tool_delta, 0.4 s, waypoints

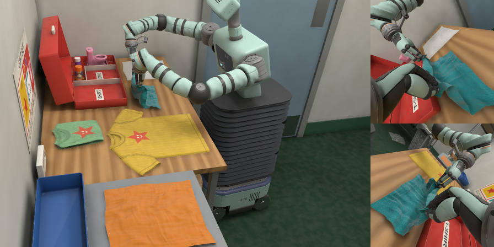R -199 777 1658, 0 100 0, 19 0 -98, 0, tips 13 35 103, 17 46 105, 4 44 104. L -159 789 1521, 0 100 0, 35 0 -94, 0, tips 13 -35 103, 18 -48 105, 4 -47 105. Base. Camera 1671, 4 55 84, 100 -7 0

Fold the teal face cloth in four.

R526498517500500500500t501510496i500492497m500499499 L525503517500500500501t501492497i499507498m500502499 B500500500
